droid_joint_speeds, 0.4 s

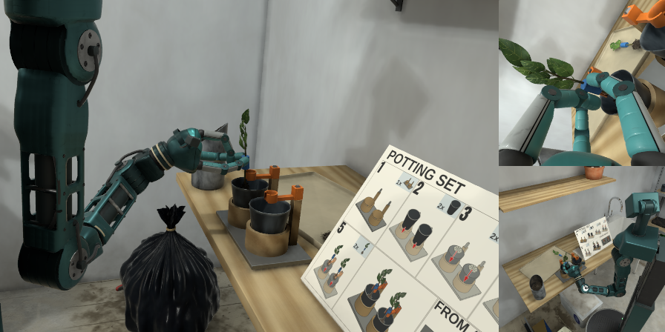R joints -31 -12 122 -120 -57 -91, 469 -11 1054, 85 -52 -7, -6 5 -100, 17, tips 0 18 126, 14 8 155, -14 8 155. Torso joints 651. Base. Camera -228 -717 1367, 68 66 -32, 71 -70 7

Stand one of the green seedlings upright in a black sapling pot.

[0.09, 0.07, 0.10, 0.31, 0.13, -0.25, 0.98, 0.000, 0.000, 0.000, 0.000, 0.000, 0.000, 0.000, 0.000, 0.000, 0.000, 0.000, 0.000, 0.000]
